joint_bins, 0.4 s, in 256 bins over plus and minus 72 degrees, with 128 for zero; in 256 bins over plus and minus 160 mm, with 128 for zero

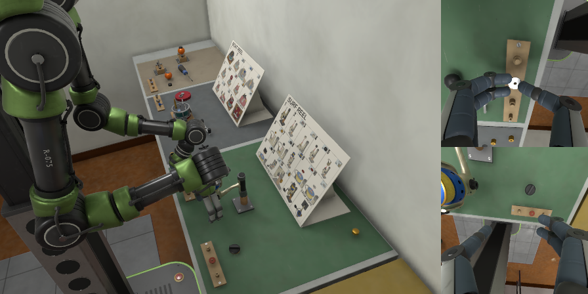R joints -5 -22 118 42 -100 89, 311 -127 970, -1 2 -100, 21 -98 -2, 76, tips 0 -48 145, 12 47 146, -12 45 145. L joints -13 -11 84 10 -113 14, 289 154 820, -1 0 -100, -100 0 1, 9, tips 0 14 130, 12 -12 131, -12 -13 131. Torso joints 810. Base. Camera 217 -796 1725, 18 76 -62, 94 -31 -10

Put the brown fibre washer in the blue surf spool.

144 133 98 113 119 76 79 128 140 118 128 116 118 128 116 119 128 128 128 128 128 128 0 128 128 128 128 128 128 128 128 128 128 128 128 128
